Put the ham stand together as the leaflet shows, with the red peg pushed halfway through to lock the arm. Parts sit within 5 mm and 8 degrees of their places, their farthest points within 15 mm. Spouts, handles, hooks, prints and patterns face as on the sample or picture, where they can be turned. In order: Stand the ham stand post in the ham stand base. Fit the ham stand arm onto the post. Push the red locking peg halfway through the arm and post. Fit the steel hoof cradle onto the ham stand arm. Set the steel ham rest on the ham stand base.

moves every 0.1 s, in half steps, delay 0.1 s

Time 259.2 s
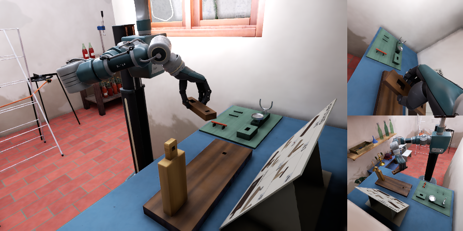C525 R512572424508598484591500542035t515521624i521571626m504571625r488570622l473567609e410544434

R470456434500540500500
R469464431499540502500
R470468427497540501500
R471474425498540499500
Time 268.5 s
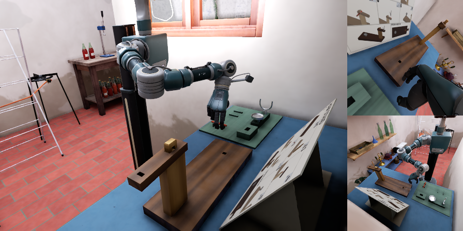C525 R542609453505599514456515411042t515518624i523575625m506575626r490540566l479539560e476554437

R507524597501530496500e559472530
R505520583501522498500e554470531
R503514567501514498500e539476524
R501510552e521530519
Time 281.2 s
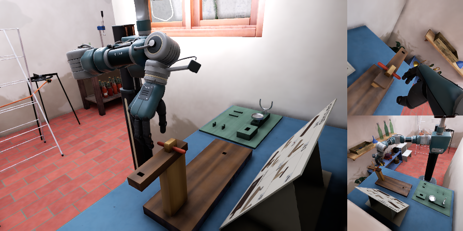C525 R482574372507598516442517420056t514512626i523586628m506578628r490538584l480536569e423532430

Rm499517497r499548516l490561514
Rr501523500l497535497
Rr501511498l501511495
Rl502505497
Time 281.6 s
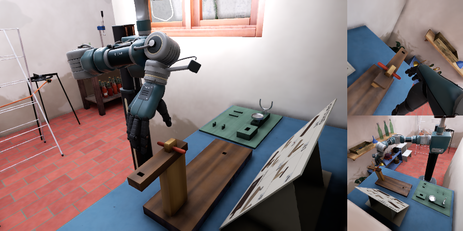C525 R482574372507598516442517420096t515488623i521606624m504605626r487599623l470599605e423532430

R496496507t500510501i500491501m500495500r500497499l501496502
R487492513t500516501i500485501m500489500r500489499l500494503
R478486526500494500500t500514501i500486501m500488500r500490499l500491504
R471478543499484502500t499505500i500495500m500488500r500490500l500496502
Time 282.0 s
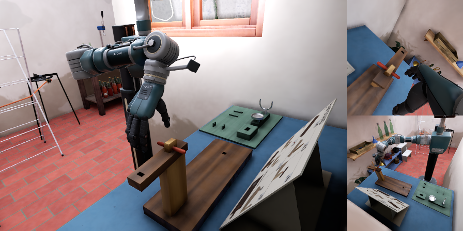C525 R481573373507598516442517420086t516498624i521596625m504601625r488599622l473597606e422533430

R477476559497474501500t499503500i500497500m500495500r500494500l500497501
R495480572497466501500i500501500m499500500r500496500
R519486576497462501500t501510500i500496500m499500500
R539494572499460502500t500501500i500498500m500498500
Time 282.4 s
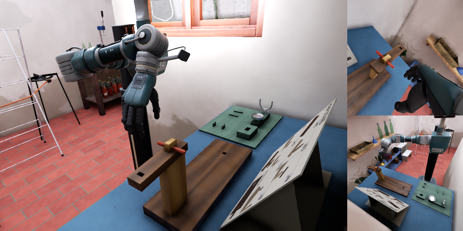C525 R477569384504599515456515411071t515505624i521590625m504591625r488589621l473589609e412535433

R550498565499460502500t500506500i500496500m500497500e502492501
R558502561497460501500t500496500i500501500
R560502557497462501500i500501500
R564506555498462499500
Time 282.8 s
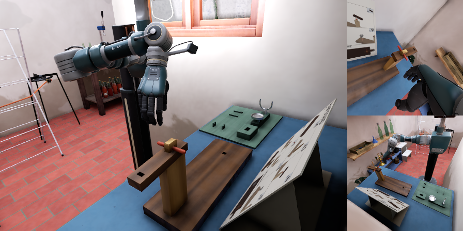C525 R487568397499599514483513402064t515510625i521587626m504589625r488589621l473589609e412534433

R566506552498462499500
R566506552497462498500
R565508551497460498500
R565508551497460498500
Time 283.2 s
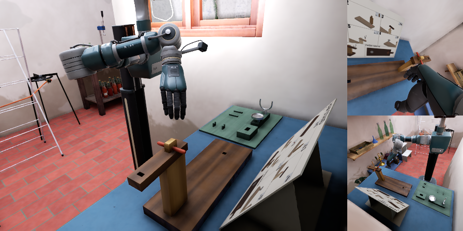C525 R501570408496599511511512401068t515506625i521588626m504589625r488589621l473589609e418532431

R564508552498462499500e533490493
R564510552498462499500e535486495
R564510552497462498500
R562510554497462498500
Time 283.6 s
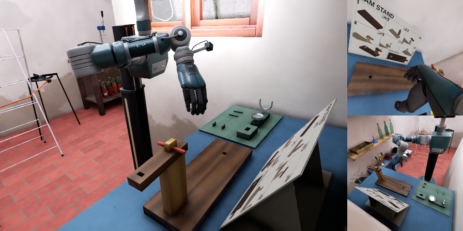C525 R514572418494599508538510408068t515506624i521588626m504589625r488589621l473589609e425530430

R562510554498462496500
R562512554498460496500
R562512554498460496500
R562512554499462497500e540494498
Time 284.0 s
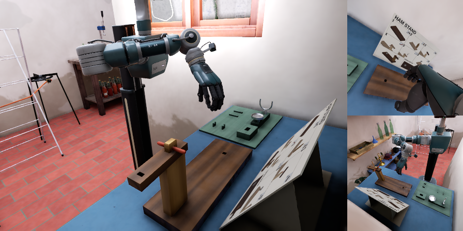C525 R527575428494600504562507422068t515506624i521588626m504589625r488589621l473589609e433529429

R560512555499462497500
R560514555498462496500
R559514556498462496500
R559514556498462496500
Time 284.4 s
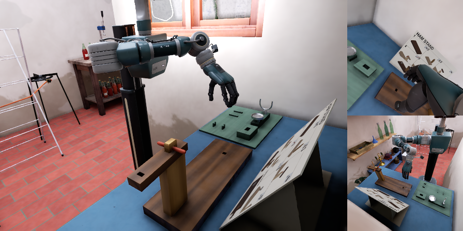C525 R540578439495600502582505442068t515506624i521588626m504589625r488589621l473589609e443529429

R559516556499462497500
R560516555499460497500e547502505
R559516556499460497500e552502509
R559514556499462494500e549504509
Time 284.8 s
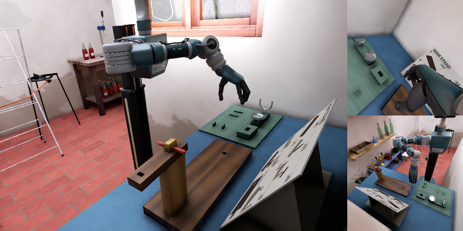C525 R553582450496600500594504467068t515506624i521588626m504589625r488589621l473589609e454530430

R556518557501462496500
R557518555501462496500
R557520555499462497500
R559518556501462496500
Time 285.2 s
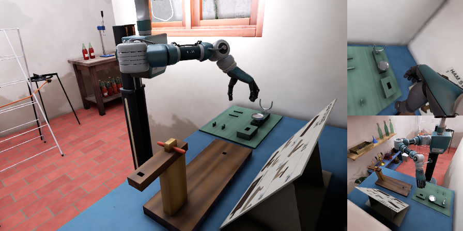C525 R565585461499600499600501495068t515506624i521588626m504589625r488589621l473589609e465531432

R557518558501460496500
R556520557502460497500
R556520557502462497500e560520529
R556520557501462496500
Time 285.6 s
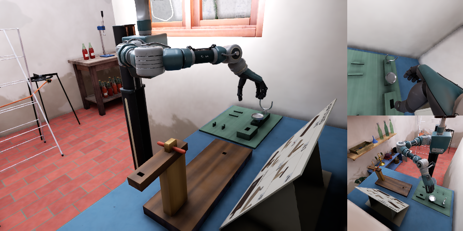C525 R578589473501600500597499523068t515506624i521588626m504589625r488589621l473589609e477536436

R556520557501460496500
R556520557501460498500
R554522556501462498500
R556520557502462497500
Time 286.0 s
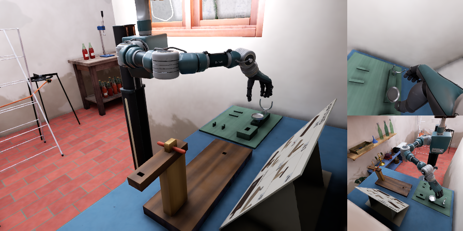C525 R590594484503600501587497549068t515506624i521588626m504589625r488589621l473589609e491541444

R552520555502466497500
R549518550501474498500
R540516541499484497500e551512556
R531512533499492497500
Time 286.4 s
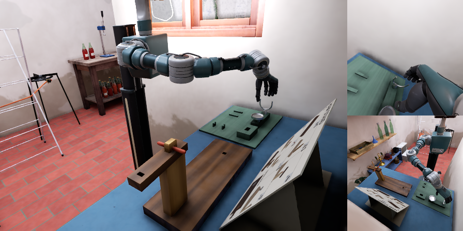C525 R601598494503600504573495568068t515506624i521588626m504589625r488589621l473589609e504549457

R520506523
R512506518500498500500
R508502510
hold
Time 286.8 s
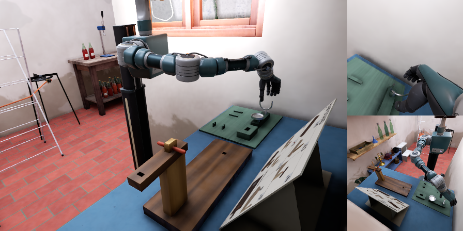C525 R606600500504600504570494571068t515506624i521588626m504589625r488589621l473589609e509549463

R499498504
hold
hold
R499500502
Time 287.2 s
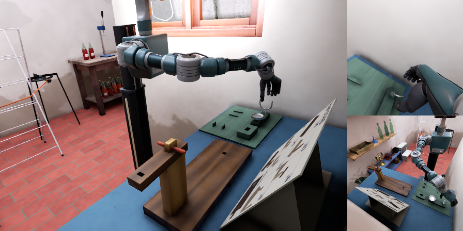C525 R607601500504600504570494571068t515506624i521588626m504589625r488589621l473589609e510550464

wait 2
R499508502t500502500i500498500m500497500r500497500l499500500
R499520502t500505500i500496500m500495500r500495500l499497500
R499540502i500495500m500495500r500495500l499498500
R499556502t500504500i500495500m500495500r500495500l500500499
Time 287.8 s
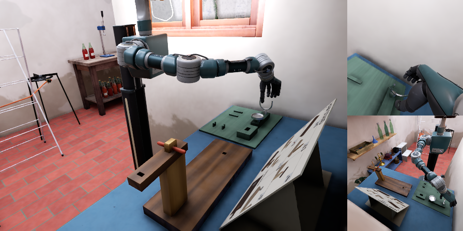C525 R607603500504600504570494571062t515509625i521585626m504585625r488585621l473584611e510551464

R498564503t500504500i500495500m500495500r500495500l500503498
R499562502t500504500i500495500m500495500r500495500l499503498
R498550503t500504500i500495500m500495500r500495500l499508498
R498536503t500504500i500495500m500495500r500495500
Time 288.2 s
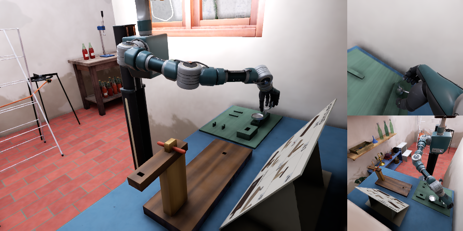C525 R607616500504600504570495571051t515513625i521579626m504579625r488579621l473583611e510558467

R498520503t500504500i500495500m500495500r500495500
R499508502t500504500i500495500m500495500r500495500
R499502502t500504500i500495500m500495500r500495500
Rt500504500i500495500m500495500r500495500
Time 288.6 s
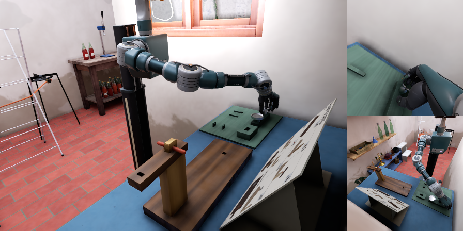C525 R607620500504600504570494571039t515518625i521572626m504572625r488573621l473590609e510561468

Rt500504500i500494500m500495500r500495500
Rt500504500i500494500m500495500r500495500
Rt500504500i500494500m500495500r500495500
Rt499504500i500494500m500495500r500495500
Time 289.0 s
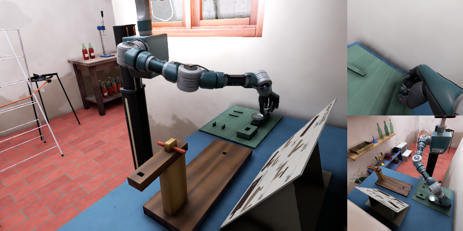C525 R607620500504600504570494571028t516523625i521565626m504566626r488566621l472590609e510561468

Rt499504500i500494500m500495500r500495500
Rt500505500i500494500m500494500r500495500
Rt500505500m500494500r500495500
Rt500505500i500499500
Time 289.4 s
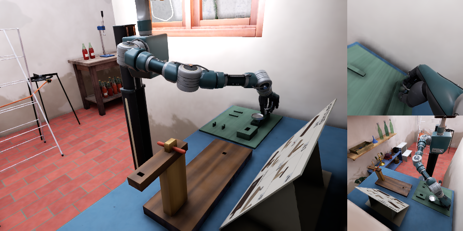C525 R607620500504600504570494571017t515528625i521559626m504559626r488560622l472590609e510561468

Rt501506498i499495498m500499499r500493500
Rt501513496i499491497m500497498
Rt502519494i499488496m501495497l500499500
hold
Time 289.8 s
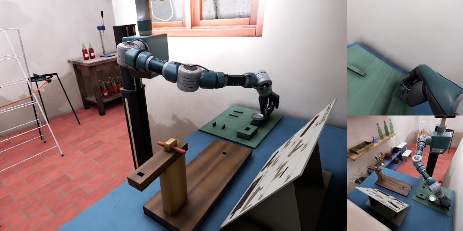C525 R607620500504600504570495571014t515529624i521558626m504559626r488553622l472590609e510561468

Rt501519494i499488495m500494497r500499500
R497498501l500498500
hold
hold
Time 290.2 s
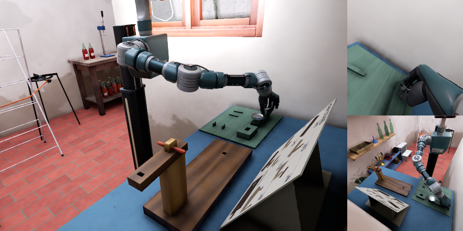C525 R607620500504600504570495571013t515530624i520558626m503558625r488552622l472588609e510561468

R499498502t502519493i500487495m501493497l500498500
Rt502520493e502492504
hold
Rl500499500
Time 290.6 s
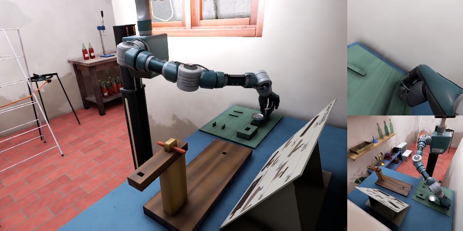C525 R607620500504600504570495571013t515531624i522557626m504559625r488552622l472585609e510560468

R499492502
R498482503
R498466503i498487495l500499500
R498450503
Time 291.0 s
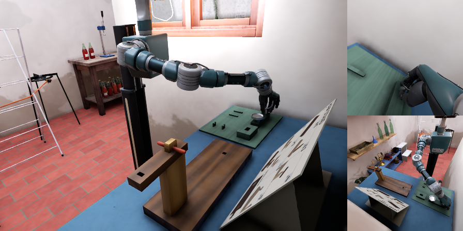C525 R607618500504600504570495571013t515531624i522557626m504559625r488552622l472584609e510559467

R496434499500504500500
R490422493500512500500l500499500
R481418482500520500500
R468420469500530500500e460442442
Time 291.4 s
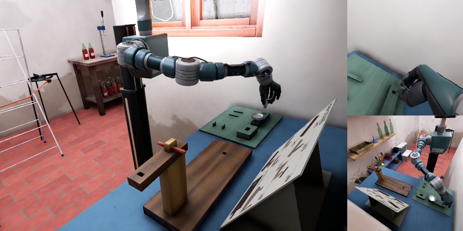C525 R606605498504600504574494567013t515531624i521558626m504559625r488552622l472583609e509553463

R457426457500538500500e451436436
R449436447499540502500e440440438
R446448437499540502500l500499500e439452444
R448458431500540500500e435456449
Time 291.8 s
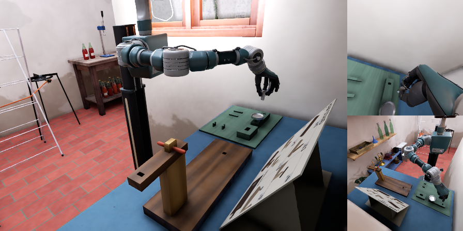C525 R597591488505600502589495546013t515531624i521558626m504559625r488552622l472582609e498540450

R445464427500540500500e432460454
R447466425500540500500
R447470425501540503500
R447472425501540503500
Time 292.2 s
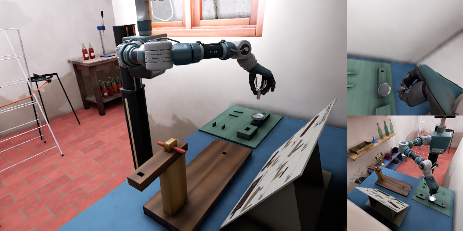C525 R586583472506600501598494519013t515531624i521558626m504559625r488552622l472582609e484532440

R445472424499542502500l500499500
R446472423500542500500e436478476
R448472424500540500500
R446474423499540502500
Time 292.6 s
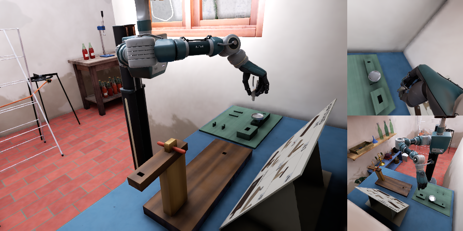C525 R575578456505600500599495489013t515531624i521558626m504559625r488552622l472581609e470528434

R446476423499540502500l500499500
R446476423499540502500
R448476424500540500500e452488492
R448476424500540500500l500498500
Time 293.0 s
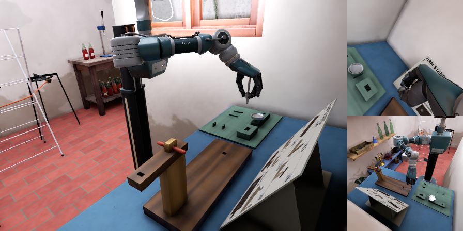C525 R563574439504600498592496461013t515531624i521558626m504559625r488552622l472580609e459526431

R446474423499540502500
R447476421501540503500
R447476421500540500500
R448478424500540500500l500498500e468496498
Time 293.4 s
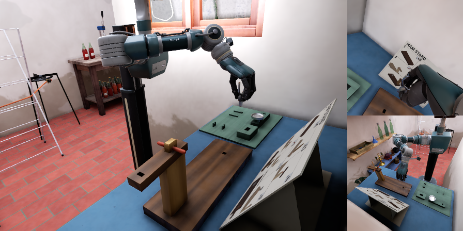C525 R552569422503600498577497436013t515531624i521558626m504559625r488552622l472578609e450524430

R446476423499540502500e471492500
R446476423499540502500e478494500
R446478423500540500500e478498500
R446480423500540500500m501492497l501498500
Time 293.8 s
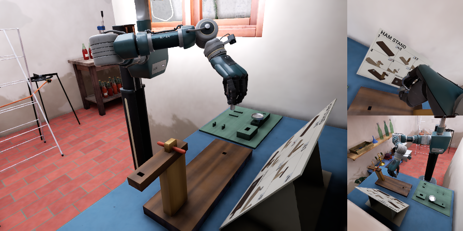C525 R541565405502600497556497417013t515531624i521558626m504559625r488552622l472577609e443523430

R444480422499540502500
R445480424499538502500
R445482424500540500500
R442482425500540500500e497496501
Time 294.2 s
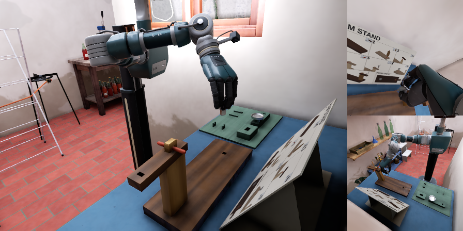C525 R530561388501600497530497405013t515531624i521558626m504559626r488552622l473575609e440523430

R440484424500540500500e499492502
R439484425500540500500
R438488427500540500500
R440490428499540502500
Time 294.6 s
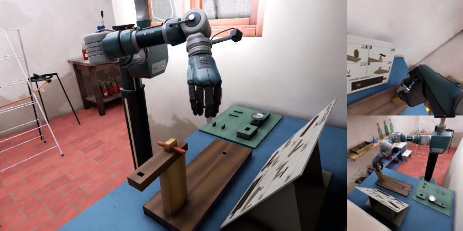C525 R517558372500600498501498400013t515531624i521558626m504559626r488552622l473575609e439522430

R437492429499540502500
R435494432500540500500
R431498434500540500500e522498503
R428502435500540500500e529496503
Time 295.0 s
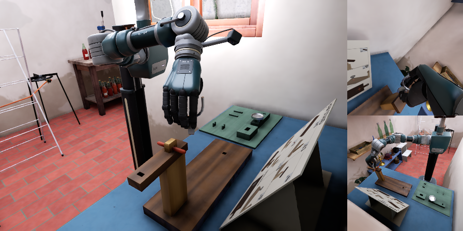C525 R504558356500600498473498404013t515531624i521558626m504559626r488552622l473575609e442522430

R426506438497538501500e532504500
R427514444497538501500e539510500
R428520454500532500500e533512501
R436522466500524500500
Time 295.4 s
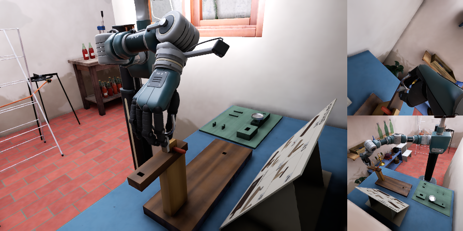C525 R489560343499600498447498415013t515531624i521558626m504559626r488552622l473575609e448523430

R444522479499514502500
R456520490497506501500
R469514496
R482508502500502500500
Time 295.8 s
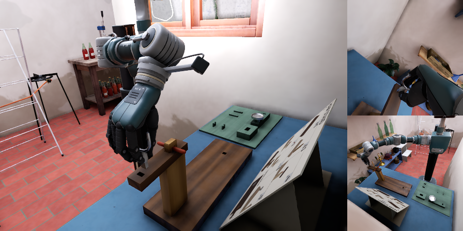C525 R478565338499600498440498420013t515531624i521558626m504559626r488552622l473575609e447525430

R491504503
R497502505500500500500t502519494m500491495l500499500
hold
hold
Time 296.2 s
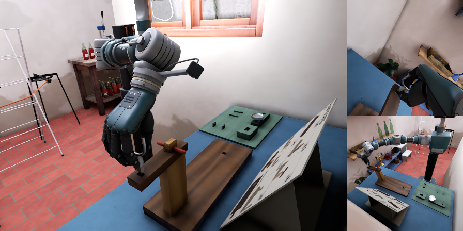C525 R477567338499600498440498420013t515530624i521558626m504558625r488552622l473574609e446526429

hold
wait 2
R498496506
R499496509
Rt500520494m501493497l500499500
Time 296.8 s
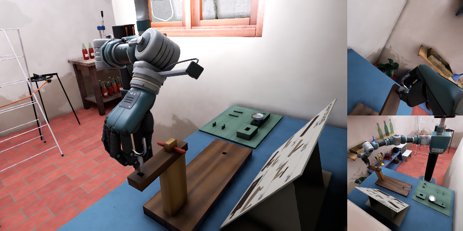C525 R476567338499600498440498420013t515530624i521557626m503558625r488552622l473574609e445526429

hold
hold
R499500504
R499504504498500499500
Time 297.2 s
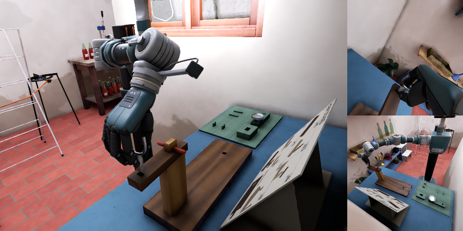C525 R476566338499600498440498420013t514530624i521557626m504558625r488552622l473573609e445526429

R499510504
R497512505
R497512505
R497508505
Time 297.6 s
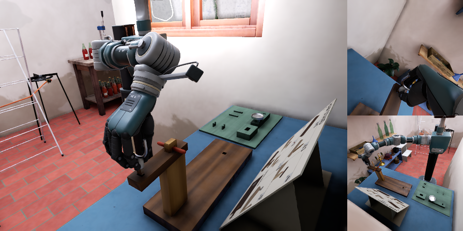C525 R477569338499600498440498420013t514530624i521557626m504558625r488552622l473573609e444527429

R498504506
R499502504
hold
hold
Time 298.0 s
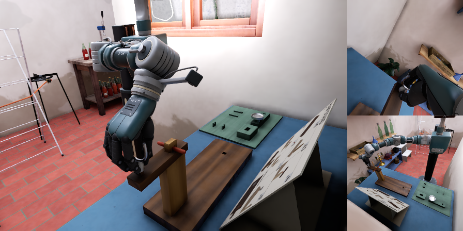C525 R476571338499600498440498420013t514530624i521557626m504558625r488552622l473573609e443528429

R498496506
hold
hold
R500502507499502502500
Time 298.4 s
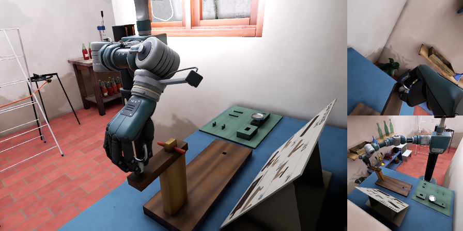C525 R476571338499600498440498420013t514530624i521557626m504558625r488552622l473573609e443528429

R499508509496504502500
R499512509
R498512506
hold
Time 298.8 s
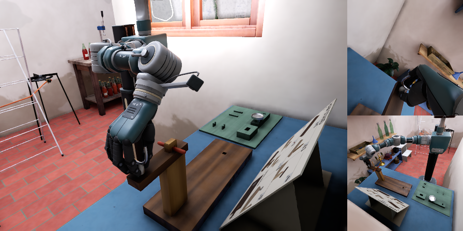C525 R476573338498600496438496421013t514530624i521557626m504558625r488552622l473573609e442529429

R501502506
hold
R498500506
hold
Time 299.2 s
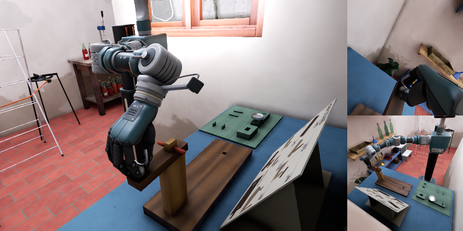C525 R476574338498600496438496421013t514531624i521558626m504559625r488552622l473573609e442529429

hold
hold
Rt501511497i500493498m500495498
Rt500501500i500499500m500499500
R501498506t500499500i500501500m500501500r500501500l500501500
